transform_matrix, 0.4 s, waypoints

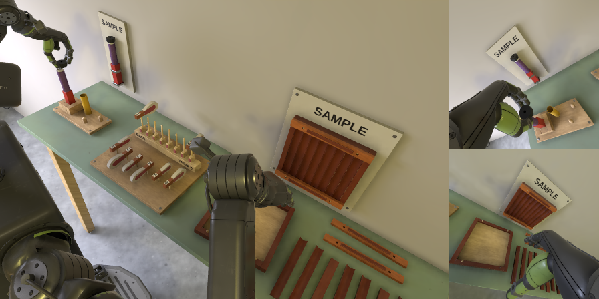R 402 -335 258, 0 0 -100, 100 0 0, 96, tips 15 -12 123, 21 106 124, 4 106 125, -13 107 122, -28 104 102. L 326 489 236, 1 1 -100, -94 -35 -1, 24, tips 15 -27 124, 24 -64 125, 7 -66 125, -10 -43 56, -22 -42 51. Base. Camera 83 -521 772, 53 48 -70, 74 -67 9
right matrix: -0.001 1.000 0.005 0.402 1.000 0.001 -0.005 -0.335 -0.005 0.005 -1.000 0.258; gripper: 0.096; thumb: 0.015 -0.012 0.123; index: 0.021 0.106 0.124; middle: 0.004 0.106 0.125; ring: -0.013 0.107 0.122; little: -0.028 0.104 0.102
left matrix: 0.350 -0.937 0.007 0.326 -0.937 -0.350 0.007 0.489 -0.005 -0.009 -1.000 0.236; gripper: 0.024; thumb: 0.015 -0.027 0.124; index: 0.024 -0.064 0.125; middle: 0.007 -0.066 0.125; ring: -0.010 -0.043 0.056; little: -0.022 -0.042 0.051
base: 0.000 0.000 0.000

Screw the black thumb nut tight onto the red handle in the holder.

left matrix: 0.334 -0.943 0.006 0.329 -0.943 -0.334 0.019 0.538 -0.016 -0.011 -1.000 0.243; gripper: 0.009; thumb: 0.016 -0.040 0.121; index: 0.023 -0.057 0.123; middle: 0.006 -0.060 0.123; little: -0.021 -0.041 0.051
